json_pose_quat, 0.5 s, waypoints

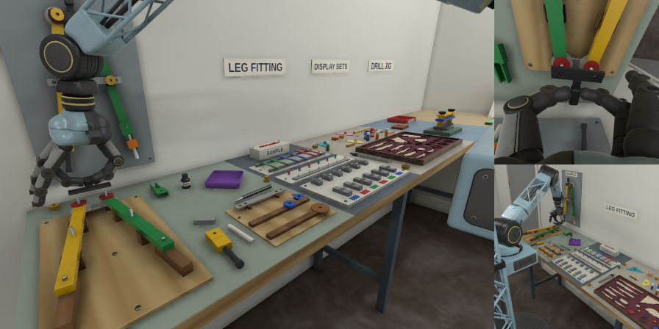R 815 443 72, 12 10 -99, -1 100 10, 13, tips 0 -21 158, 30 95 176, 0 16 160, -30 95 176. Camera 140 532 297, 71 -63 -33, -67 -74 -4
{"arm": {"position": [0.815, 0.443, 0.072], "rotation": [0.061, 0.000, 0.997, 0.049], "gripper": 0.013, "thumb": [0.000, -0.021, 0.158], "index": [0.030, 0.095, 0.176], "middle": [0.000, 0.016, 0.160], "ring": [-0.030, 0.095, 0.176]}}

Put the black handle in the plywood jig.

{"arm": {"position": [0.816, 0.443, 0.050], "rotation": [0.061, -0.006, 0.997, 0.044], "gripper": 0.000, "thumb": [0.000, -0.014, 0.155], "index": [0.030, 0.096, 0.176], "middle": [0.000, 0.007, 0.156]}}
